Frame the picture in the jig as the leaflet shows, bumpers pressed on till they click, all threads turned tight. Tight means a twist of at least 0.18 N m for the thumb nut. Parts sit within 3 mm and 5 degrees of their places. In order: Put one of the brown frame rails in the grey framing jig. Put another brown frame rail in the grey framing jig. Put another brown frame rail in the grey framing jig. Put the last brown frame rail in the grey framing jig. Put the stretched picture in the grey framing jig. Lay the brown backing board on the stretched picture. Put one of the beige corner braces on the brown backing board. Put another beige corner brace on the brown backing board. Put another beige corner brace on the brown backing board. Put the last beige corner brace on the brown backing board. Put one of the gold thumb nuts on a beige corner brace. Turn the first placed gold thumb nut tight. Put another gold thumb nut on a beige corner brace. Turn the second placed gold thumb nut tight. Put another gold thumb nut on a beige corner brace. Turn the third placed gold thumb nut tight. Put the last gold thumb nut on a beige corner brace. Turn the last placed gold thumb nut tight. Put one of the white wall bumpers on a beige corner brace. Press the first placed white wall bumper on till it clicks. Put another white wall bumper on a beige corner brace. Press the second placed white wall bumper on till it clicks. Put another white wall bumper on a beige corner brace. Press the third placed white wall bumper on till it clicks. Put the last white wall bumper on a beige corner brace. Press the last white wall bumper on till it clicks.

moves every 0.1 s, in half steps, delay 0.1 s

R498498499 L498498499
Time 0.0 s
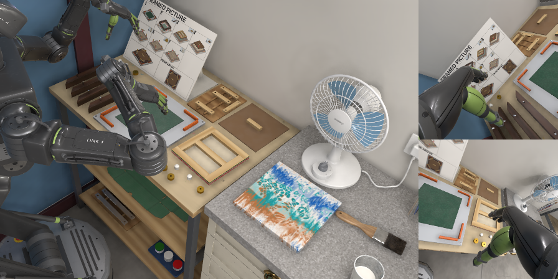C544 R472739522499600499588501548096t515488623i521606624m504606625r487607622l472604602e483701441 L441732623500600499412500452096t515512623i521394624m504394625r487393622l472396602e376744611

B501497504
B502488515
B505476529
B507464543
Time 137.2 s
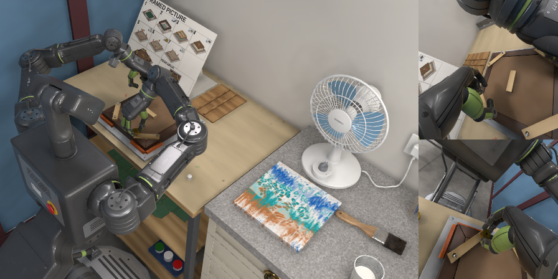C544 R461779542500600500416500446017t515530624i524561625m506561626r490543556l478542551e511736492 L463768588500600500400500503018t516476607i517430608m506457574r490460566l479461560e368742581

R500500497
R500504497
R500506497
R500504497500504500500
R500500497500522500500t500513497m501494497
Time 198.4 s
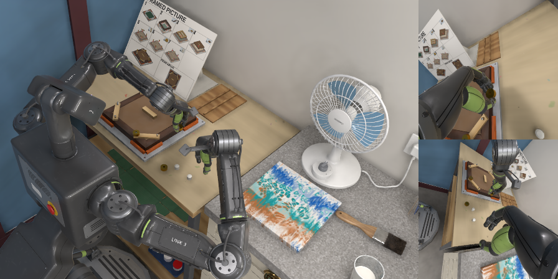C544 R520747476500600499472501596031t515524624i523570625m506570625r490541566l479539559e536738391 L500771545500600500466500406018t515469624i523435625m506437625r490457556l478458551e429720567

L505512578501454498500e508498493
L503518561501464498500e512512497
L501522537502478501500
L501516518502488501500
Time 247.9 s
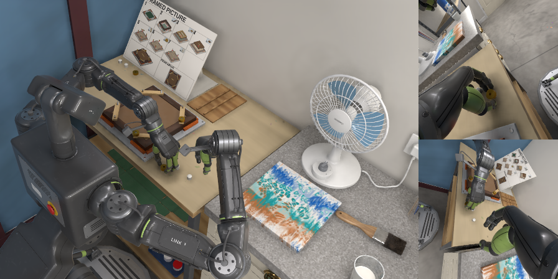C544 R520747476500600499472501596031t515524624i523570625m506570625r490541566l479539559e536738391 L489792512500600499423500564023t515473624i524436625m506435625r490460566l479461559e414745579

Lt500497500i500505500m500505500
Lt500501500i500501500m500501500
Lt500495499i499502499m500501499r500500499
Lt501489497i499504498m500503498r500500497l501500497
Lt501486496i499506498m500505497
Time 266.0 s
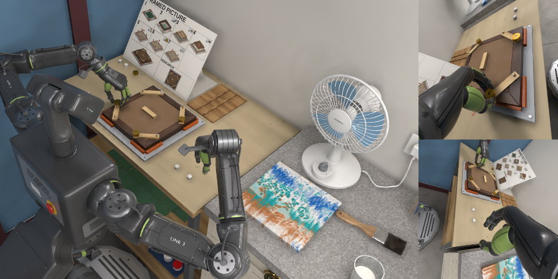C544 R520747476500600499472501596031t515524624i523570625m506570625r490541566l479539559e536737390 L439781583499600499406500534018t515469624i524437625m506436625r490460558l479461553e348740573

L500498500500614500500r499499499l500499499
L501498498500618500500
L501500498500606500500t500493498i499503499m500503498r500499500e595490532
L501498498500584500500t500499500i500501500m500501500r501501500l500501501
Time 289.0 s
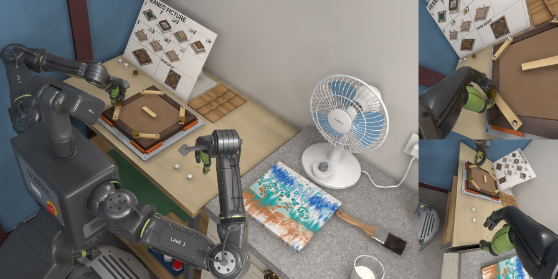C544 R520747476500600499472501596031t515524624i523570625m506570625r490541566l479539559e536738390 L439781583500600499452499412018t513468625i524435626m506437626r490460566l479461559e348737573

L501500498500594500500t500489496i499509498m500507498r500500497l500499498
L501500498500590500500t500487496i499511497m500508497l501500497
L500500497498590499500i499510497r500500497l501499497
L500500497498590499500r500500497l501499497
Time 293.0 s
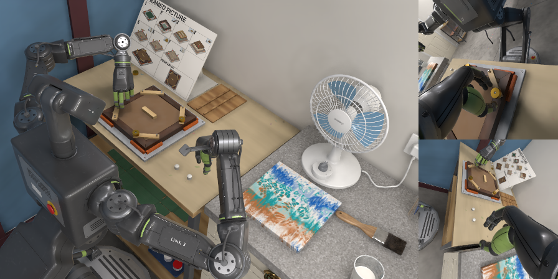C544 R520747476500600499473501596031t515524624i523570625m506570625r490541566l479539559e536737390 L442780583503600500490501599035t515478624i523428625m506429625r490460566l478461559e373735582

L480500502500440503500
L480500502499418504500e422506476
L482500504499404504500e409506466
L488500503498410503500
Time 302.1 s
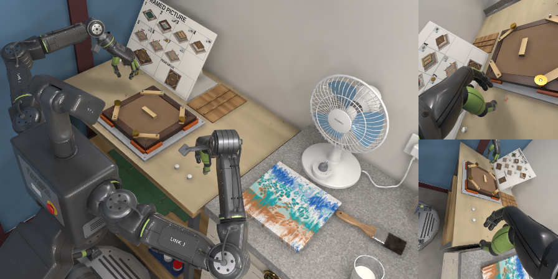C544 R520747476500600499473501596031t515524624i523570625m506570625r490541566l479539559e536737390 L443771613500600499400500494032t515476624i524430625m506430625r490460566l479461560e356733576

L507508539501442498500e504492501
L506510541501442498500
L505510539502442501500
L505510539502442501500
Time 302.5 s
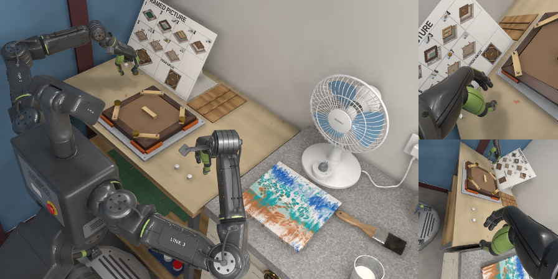C544 R520747476500600499473501596031t515524624i523570625m506570625r490541566l479539559e536738390 L445773622500600499411500454032t515476624i524430625m506430625r490460566l479461560e357731576

L507512539500442500500
L506514541500442500500
L505514539502442501500
L505514539502442501500e545482510
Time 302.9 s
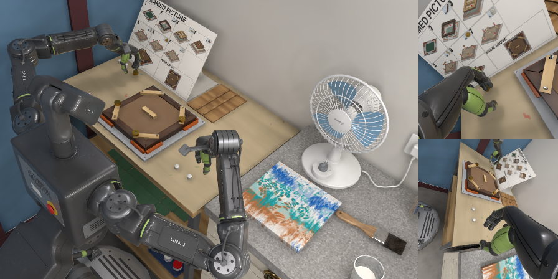C544 R520747476500600499473501596031t515524624i523570625m506570625r490541566l479539559e536738390 L446777632500600499444499417032t515476624i524430625m506430625r490460566l479461560e365729578

L506514541500442500500e553484511
L506514541500442500500e560490512
L505516539502442501500e564492510
L504514537502446501500e563496507
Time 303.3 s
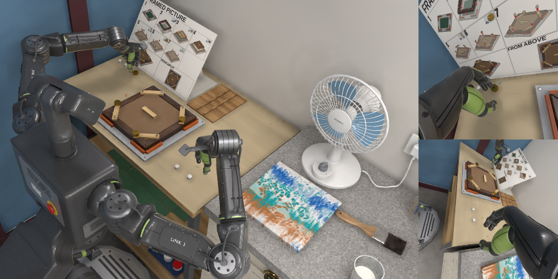C544 R520747476500600499473501596031t515524624i523570625m506570625r490541566l479539559e536737390 L448780641500600499484499401032t515476624i524430625m506430625r490460566l479461560e377726581

L505512532501452498500e562500506
L503510522500466500500
L500504513502478501500
L499500504502488501500
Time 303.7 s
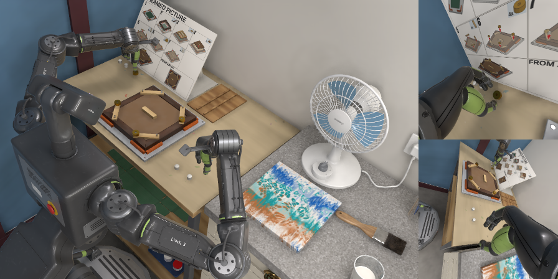C544 R520747476500600499473501596031t515524624i523570625m506570625r490541566l479539559e536738390 L449783648500600499515499401032t515476624i524430625m506430625r490460566l479461560e388726581

hold
hold
L497508500
L499520502
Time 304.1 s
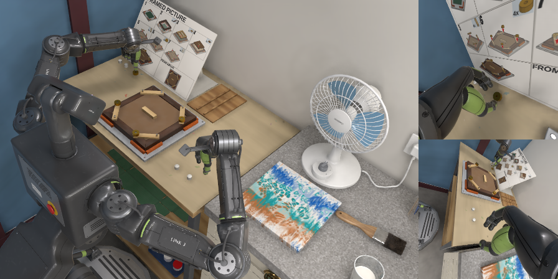C544 R520747476500600499473501596031t515524624i523570625m506570625r490541566l479539559e536738390 L449783648499600500518500402032t515476624i524430625m506430625r490460566l479461560e389726581

L499530502
L497532500
L497526498501500498500
L498518499t500496500i500505500m500504500
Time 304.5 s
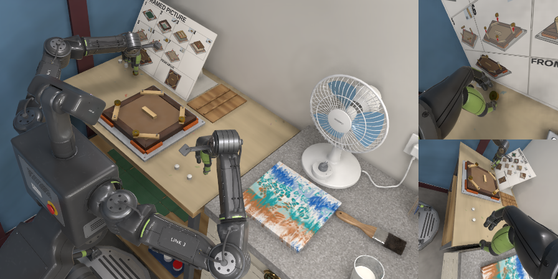C544 R520747476500600499473501596031t515524624i523570625m506570625r490541566l479539559e536738390 L448790649499600500518500402032t515476624i524430625m506430625r490460566l479461560e389730582

L498510499
L498506499i500506500m500505500
Lt499497500i500506500m500505500
Lt499497500i500506500m500505500
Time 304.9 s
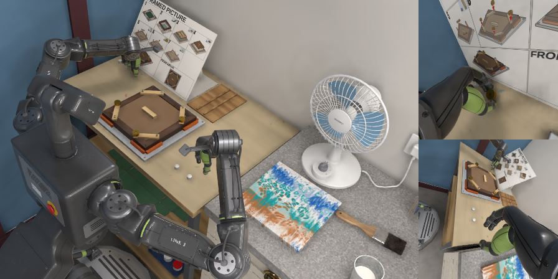C544 R520747476500600499473501596031t515524624i523570625m506570625r490541566l479539559e536738390 L449793649500600500518500402024t516473624i524435626m506434625r490460566l479461560e389731582

Lt500501500i500504499m500505500
Li499501499m500505500
Lt500498500i499503499m501500500
Lt501492499i499505499m500500499r500500499l500500499
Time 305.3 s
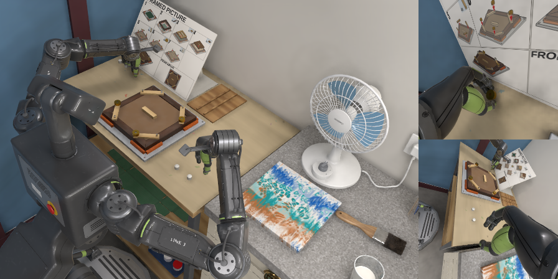C544 R520747476500600499473501596031t515524624i523570625m506570625r490541566l479539559e536738390 L448793649500600500518500402020t515474624i524438625m506440625r490460566l479461560e389731582

Lt501487497i499507498m500502498r500500497l500500497
Lt501485496i499508498m500505498
Lr500500497l501500497
L498494499r500500497
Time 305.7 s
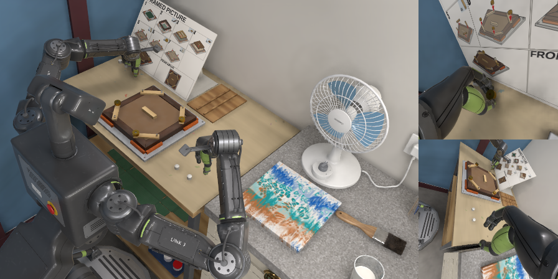C544 R520747476500600499473501596031t515524624i523570625m506570625r490541566l479539559e536738390 L449793649500600500518500402018t514472624i524439626m506439625r490460563l479461557e389731582

L501484496t502487497l501499498
L510468487500496500500m499505498r500500497l500500498
L517452475500488500500e515472494
L529440457500480500500r500499497l500500498e527464491
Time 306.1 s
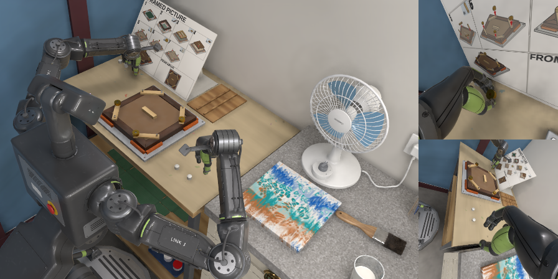C544 R520747476500600499473501596031t515524624i523570625m506570625r490541566l479539559e536738390 L449790648500600500519500402017t514471624i524439626m506439625r490460560l479460555e389729582

L542434441500474500500e540462488
L550436430500468500500e554466487
L558440424500464500500r500499499l500499499e563466481
L560456418500462500500e575474480
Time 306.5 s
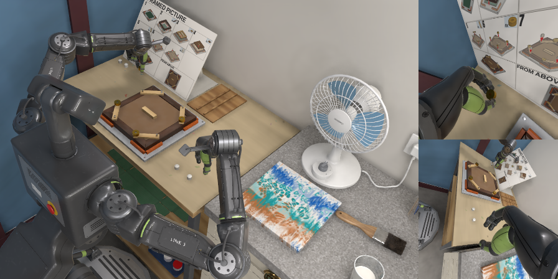C544 R520747476500600499473501596031t515524624i523570625m506570625r490541566l479539559e536737390 L459775634500600501541500409017t514471624i524439626m506439625r490459557l479460553e400720579

L562470416499462502500e578484475
L563488414497460500500i498509497r499499499l500499499e585494473
L560504418498462499500e584502472
L552516429500468500500
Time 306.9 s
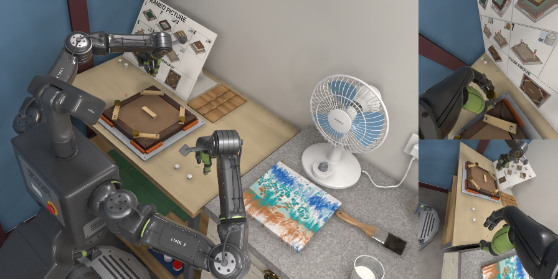C544 R520747475500600499473501596031t515524624i523570625m506570625r490541566l479539559e536737390 L471771618500600500562500422017t514471624i524439626m506439625r490459557l478459552e413718575

L539522444499474502500
L522520466499484502500
L508516483500492500500
L501508493
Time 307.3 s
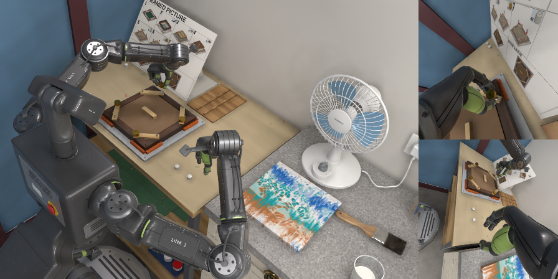C544 R520748475500600499473501596031t515524624i523570625m506570625r490541566l479539559e536737390 L480775606499600501576501436017t514471624i524439626m506440625r490458556l478458551e426721570

L498502499498500499500
hold
L497498500
hold
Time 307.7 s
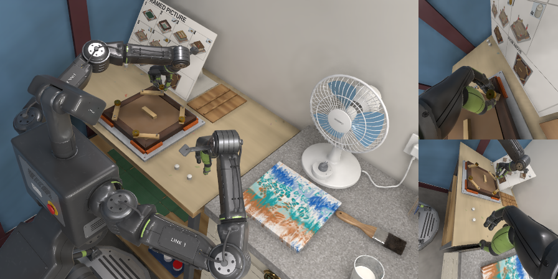C544 R520747475500600499473501596031t515524624i523570625m506570625r490541566l479539559e536737390 L480776605500600500577500436017t514471624i524439626m506440625r490458556l478458551e426721570

L496500499
L496504499501500498500
L496506499
L496506499
L497504500
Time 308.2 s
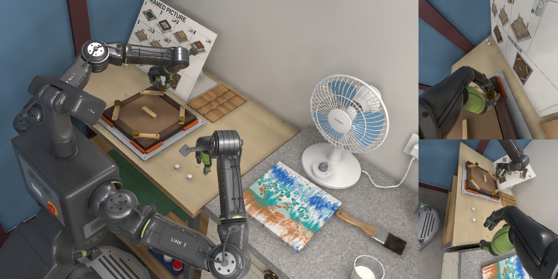C544 R520747475500600499473501596031t515524624i523570625m506570625r490541566l479539559e536738390 L480777605500600501577500436017t514471624i524439626m506440625r490458556l478458551e425722571

L497504500
L497504500
L497504500
hold
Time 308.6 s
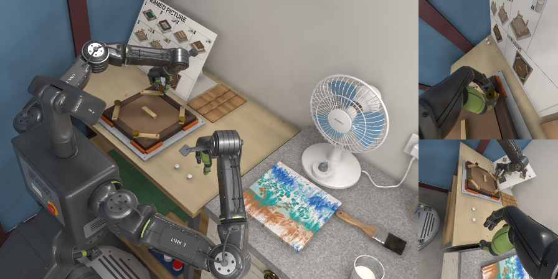C544 R520747475500600499473501596031t515524624i523570625m506570625r490541566l479539559e536738390 L480779605500600501577500436017t514471624i524439626m506440625r490458556l478458551e425722571

hold
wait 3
L497496500
hold
hold
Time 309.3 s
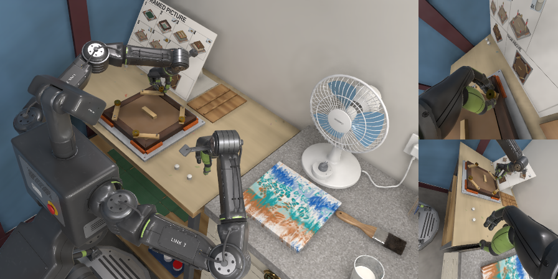C544 R520747475500600499473501596031t515524624i523570625m506570625r490541566l479539559e536738390 L480779605500600501577500436017t514471624i524439626m506440625r490458556l478458551e425722571

hold
L497500500
L497504500
L497506500
L497506500500504500500
L497502500500524500500
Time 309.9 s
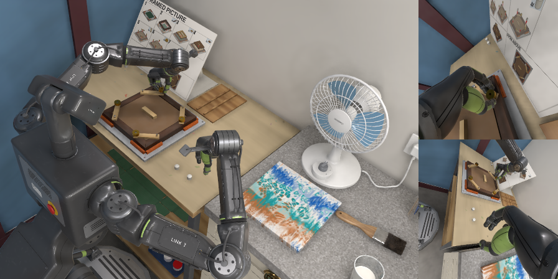C544 R520747475500600499473501596031t515524624i523570625m506570625r490541566l479539559e536738390 L480780605500600500577500436017t514471624i524439626m506440625r490458556l478458551e425723571

L497498500500550500500
L499500502498580499500e431478522
L499500502498604499500
L500500500498614499500
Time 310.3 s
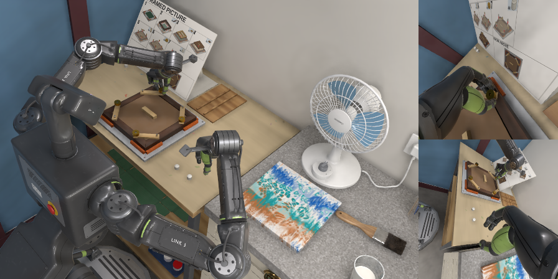C544 R520748475500600499473501596031t515524624i523570625m506570625r490541566l479539559e536738390 L480780605500600500550500413017t514471624i524439626m506440625r490458556l478458551e416720574

L500500500498616499500e396504525
L500500497501614498500
L500500497501610498500
L500500497498600499500e431526509
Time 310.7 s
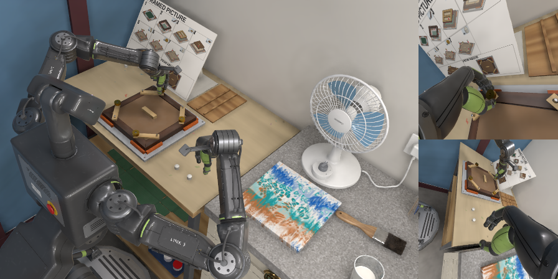C544 R520747476500600499473501596031t515524624i523570625m506570625r490541566l479539559e536737390 L480780605500600499467499406017t514471624i524439626m506440625r490458556l478458551e395721580

L500500497498590499500
L500500497500584500500
L500500497500582500500
L500500497500582500500
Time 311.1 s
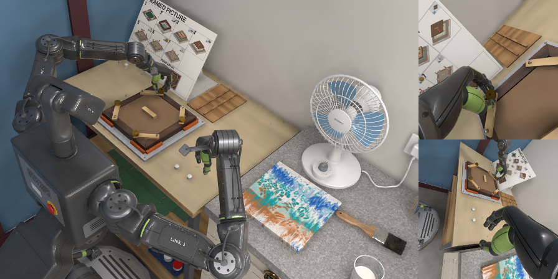C544 R520747476500600499473501596031t515524624i523570625m506570625r490541566l479539559e536737390 L480780605499600499414499449017t514471624i524439626m506440625r490458556l478458551e384727581

L500498497501582498500i499508498r500499500e515558510
L498498499500586500500e538576510
L498498499500590500500t502488497i499507498m500503499e563576507
L498500499500584500500t501495499i499503499m500502500
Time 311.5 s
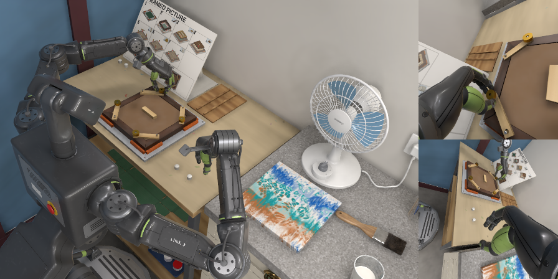C544 R520748476500600499473501596031t515524624i523570625m506570625r490541566l479539559e536738390 L481780605499600499400499508017t515471624i524439626m506440625r490458556l478458551e387739583

L497500498500570500500t499501500i499500500m500499500r500501500
L497498498501528498500t499503500i500498500m500497500
L496498499501478498500t499504500i500496500m500495500
L493496502502438501500t500504500i500492499m500494500r500501502l500501501
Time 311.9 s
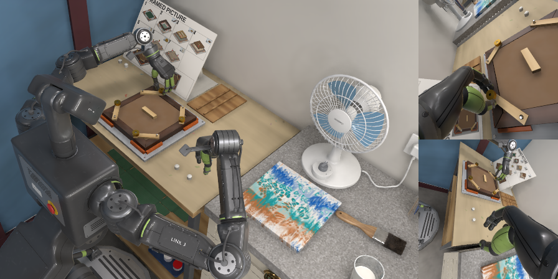C544 R520748476500600499473501596031t515524624i523570625m506570625r490541566l479539559e536737390 L481780605499600499414500551021t515474625i523438626m506439625r490458556l478458551e399744583

L496496502502418501500t500501500i500495499m500495500r500501506l500501503
L498496499501410498500t501499500l501503504
L500496497501408498500m501499500l501501505
L501496498500408500500r500500502
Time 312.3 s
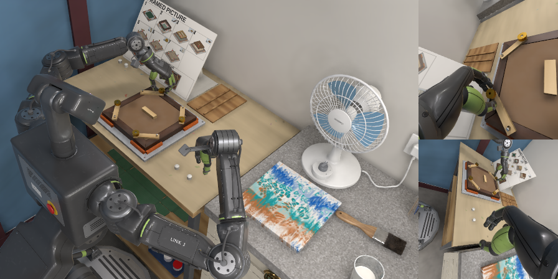C544 R520747475500600499473501596031t515524624i523570625m506570625r490541566l479539559e536737390 L480780605499600500400499499029t514476625i524431625m506432625r490460561l478460554e386744583

L500498500498408499500r500500502l500500503
L498498499501406498500r500500502
L498496499500402500500r500500502l500500502
L500496500500392500500r500500502
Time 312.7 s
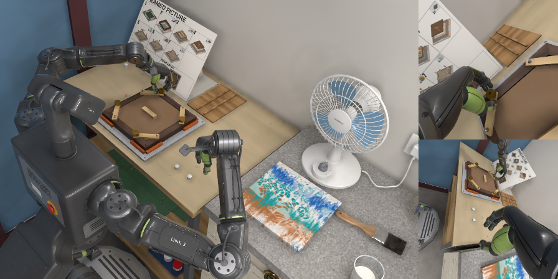C544 R520747476500600499473501596031t515524624i523570625m506570625r490541566l479539559e536737390 L480780605500600499430499429028t515475625i524431625m507432625r490459564l478461558e387739583

L500498500500384500500e586484494
L500498500502382501500
L498496499502382501500e609482479
L498500496499382502500e609466469
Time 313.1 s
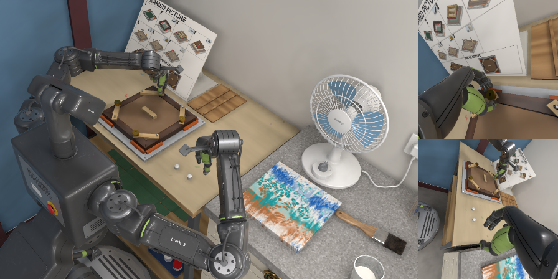C544 R520748475500600499473501596031t515524624i523570625m506570625r490541566l479539559e536738390 L480780605501600500506500400028t515475625i524431625m507432625r490459566l478461559e406737581

L498498496499388502500t500494500i500504500m500505500e602446458
L498496499500410503500e585452457
L498494499502446501500t500495500i500504500m500505500e552462467
L497496500500498500500t500500499i500504500m499500500e508462486
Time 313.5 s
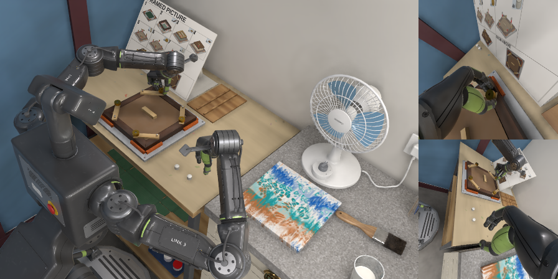C544 R520748475500600499473501596031t515524624i523570625m506570625r490541566l479539559e536737390 L480780605500600500568500426022t515472625i524434625m507436625r490459566l478461559e421729575

L497496500498546499500i500504500e463470509
L496498502498586499500i500504500
L497498500500608500500
L497498498500616500500t500495499i500501499m501502499
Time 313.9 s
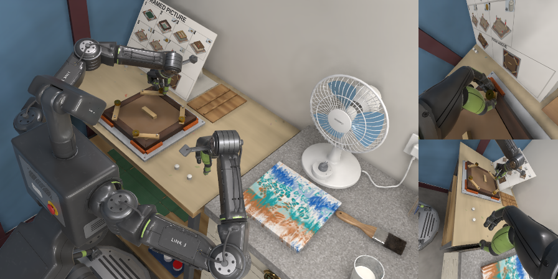C544 R520747475500600499473501596031t515524624i523570625m506570625r490541566l479539559e536737390 L480780605500600500547500412021t515473624i524438625m506436625r490459566l478461559e415723575

L497498498500618500500t500489498i499503499m500504499r500500497l501500498
L497498498498618499500t501486497i499506498m500506498e399518517
L497498500498614499500t500489497r500500497l501499497
L497498500501602498500t499489497i499507498m500506498r500500497
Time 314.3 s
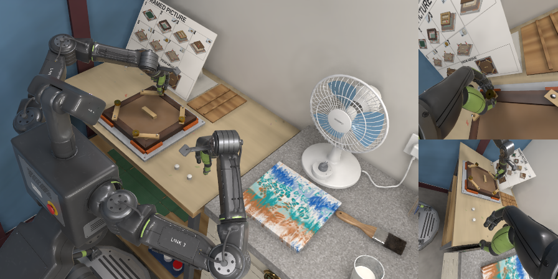C544 R520747475500600499473501596031t515524624i523570625m506570625r490541566l479539559e536738390 L480780605499600499453499412018t517470624i524438625m506437625r490460563l479461558e389726581

L497498500501592498500l501500498
L499498502498586499500r500500497l500500498e470520502
L499498502498584499500l500500498
L499498502500582497500r500499497l500500498e505540507
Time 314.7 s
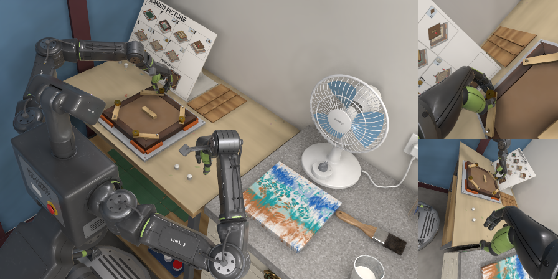C544 R520747476500600499473501596031t515524624i523570625m506570625r490541566l479539559e536738390 L480780605499600499411499454017t517470624i524439625m506437625r490460561l479460555e383730582

L499498502500584497500e524560509
L499496502500590500500r500499498l500499498e552574508
L499498502500590500500t499492498i499505498m500504498e572562503
L497500500498578499500t500498500i500501500m500501500r500500501l500500501
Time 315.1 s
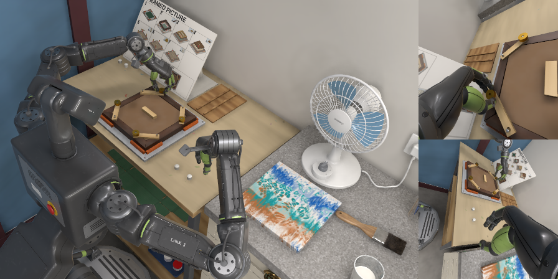C544 R520747476500600499473501596031t515524624i523570625m506570625r490541566l479539559e536738390 L480780605499600500401499515017t517470624i524439625m506437625r490459558l479460553e388741583

L497498498498560499500t500501500i500499500m500499500
L498498499500534500500t499503500i500497500m500496500
Lt499504500i500496500
Li500497500m500497500
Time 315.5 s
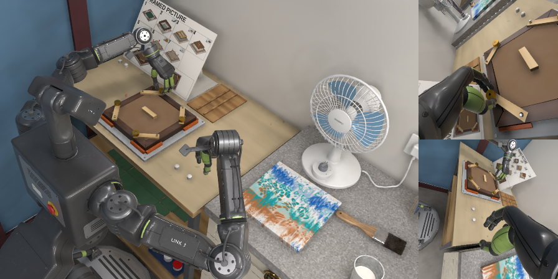C544 R520747476500600499473501596031t515524624i523570625m506570625r490541566l479539559e536738390 L480780605500600500418500557022t517473624i524436625m506435625r490459559l478460554e400745583

Lt500501500i500497500r500501501l500501501
L498498499499494502500t499500500i500498500m500499500r500502503l501501503
L498498499499474502500r500502503l501501504
L497498500500450500500t499500500r500500502l500500504
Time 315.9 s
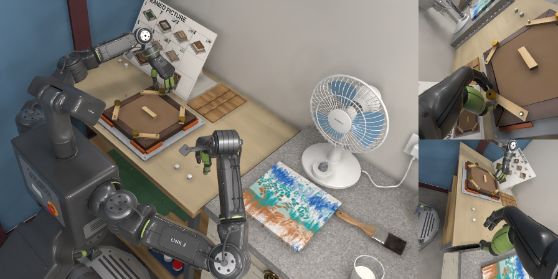C544 R520747476500600499473501596031t515524624i523570625m506570625r490541566l479539559e536738390 L480780605499600499416499554027t516474624i524433625m506432625r490460561l479461556e398745583

L496498499501428498500r500500502l500500502
L497498498501414498500r500500502l500500502
L498498499500408500500r500500502
L501496498498408499500r500500502
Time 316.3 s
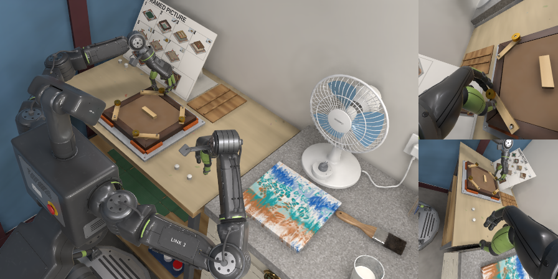C544 R520747476500600499473501596031t515524624i523570625m506570625r490541566l479539559e536738390 L480780605499600500400499510027t515474624i524432625m506432625r490461563l479461559e388745584

L501496498500408497500
L500498497500408500500r500499501
L498498499500406500500r500499501
L498498499500400500500
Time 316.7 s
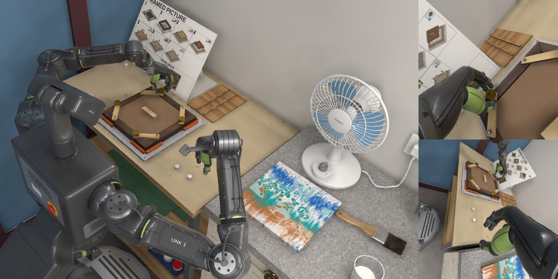C544 R520747476500600499473501596031t515524624i523570625m506570625r490541566l479539559e536738390 L480780605499600499417499444027t515474624i524432625m506432625r490460565l479461560e384742583

L500498500500390500500
L500498500500386500500
L498498499502388501500t500497500i500504500m500503500e600488487
L498498499500406503500t500495500i500505500m500504500
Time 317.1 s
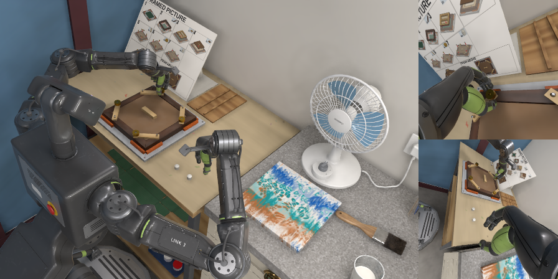C544 R520747476500600499473501596031t515524624i523570625m506570625r490541566l479539559e536738390 L480780605501600499481499402027t515474624i524432625m506432625r490460566l479461560e397740583

L498496499500430503500i500505500m500504500e565486483
L497500498499476502500t499498500i499505500m500504500e522478492
L496496499500524500500t500501500i499505500m500499500
L496498499500564500500t500498499i499502499m500501499
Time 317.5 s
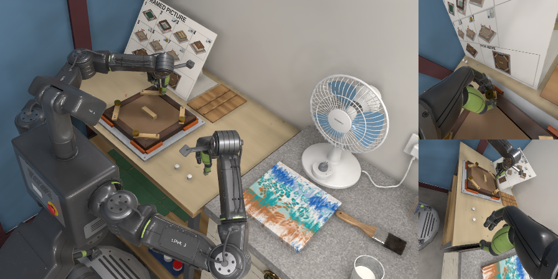C544 R521747475500600499473501596031t515524624i523570625m506570625r490541566l479539559e536738390 L480780605500600500526500403020t515471625i524438626m506436626r490460566l479461560e408736581

L497500498499592502500t500492498i500503499m500503499r500500499l500500499
L496500499499604502500t500486496i499504498m500505498r500500497l501500497
L497498500498608499500i499506498m500505498
L497498500498604499500m500505498r500500497l501499497
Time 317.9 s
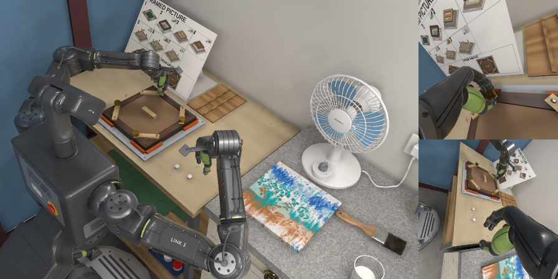C544 R520747475500600499473501596031t515524624i523570625m506570625r490541566l479539559e536738390 L480780605499600499460499408018t516470624i524438625m506437625r491460564l479461558e391739583

L496498502500600497500i499506498r500500497l500500498
L496498502500596497500t499488497l500500498
L498498503501592498500r499500497l500500498
L499498502501590498500
